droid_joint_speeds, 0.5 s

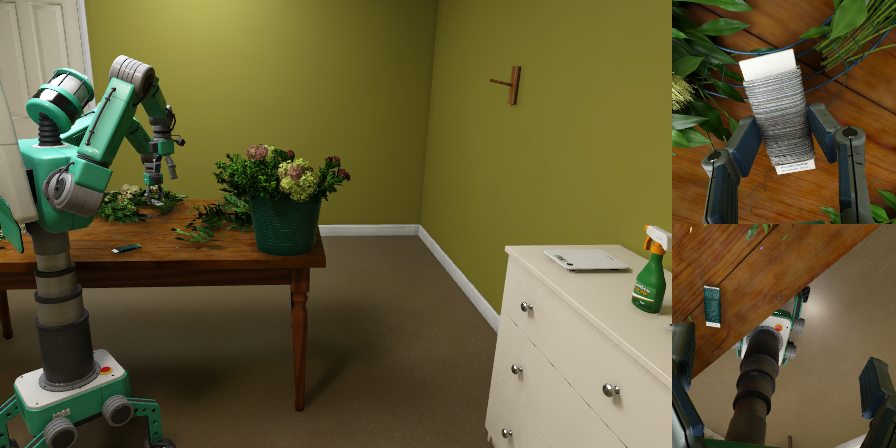R joints 153 0 47 101 -22 -61 55, 401 -15 1073, 0 0 -100, 0 -100 0, 116. L joints 119 3 -29 78 32 -49 53, 572 488 843, 0 0 -100, 100 5 0, 39. Torso joints 262. Base. Camera -395 -1751 1474, 66 69 -30, 73 -69 3

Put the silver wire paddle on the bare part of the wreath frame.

[0.00, 0.00, 0.00, -0.01, 0.00, 0.00, 0.00, 0.00, -0.07, 0.06, 0.01, -0.06, 0.01, 0.03, -0.01, 0.74, 0.000, 0.000, 0.000, 0.000]
